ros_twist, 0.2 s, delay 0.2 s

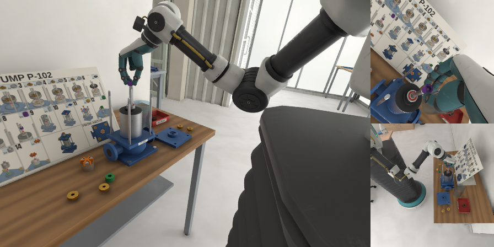R 512 -398 269, 1 1 -100, 98 -19 1, 9, tips 15 34 124, 25 60 126, 6 56 125, -10 43 56, -22 42 51. Base. Camera 211 210 435, 16 -90 -42, -97 -22 10

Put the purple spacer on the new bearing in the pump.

twist: {linear: {x: 0.002, y: -0.002, z: -0.114}, angular: {x: 0.00, y: 0.00, z: 0.00}}
gripper: {position: 0.000}
thumb: {thumb_x: -0.002, thumb_y: 0.009, thumb_z: -0.003}
index: {index_x: -0.005, index_y: -0.006, index_z: -0.005}
middle: {middle_x: 0.000, middle_y: 0.000, middle_z: 0.000}
ring: {ring_x: 0.000, ring_y: 0.000, ring_z: 0.000}
little: {little_x: 0.000, little_y: 0.000, little_z: 0.000}
cmd_vel: {linear: {x: 0.000, y: 0.000}, angular: {z: 0.00}}
